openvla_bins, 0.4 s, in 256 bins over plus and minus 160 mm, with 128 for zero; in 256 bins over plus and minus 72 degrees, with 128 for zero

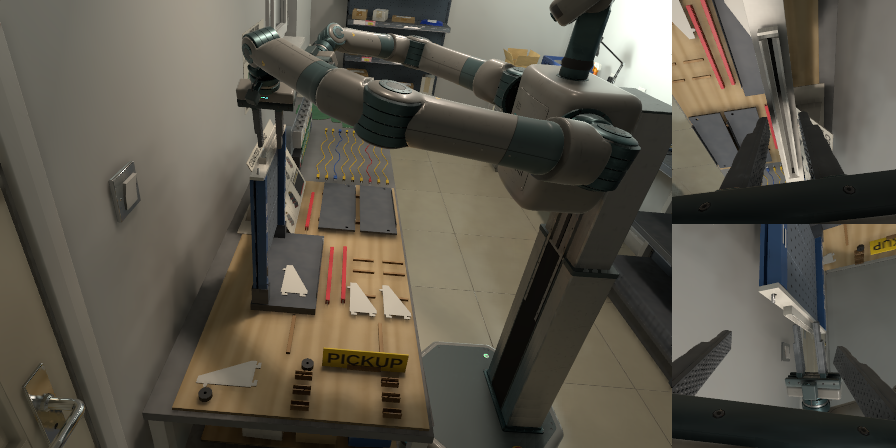R -124 -371 1265, -43 79 -44, 86 21 -46, 126. L -167 -210 1135, -6 61 79, -100 -9 0, 36. Base. Camera 861, 7 -85 -53

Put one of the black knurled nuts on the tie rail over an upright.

128 128 128 128 128 128 251 130 106 115 128 128 128 72 128 128 128
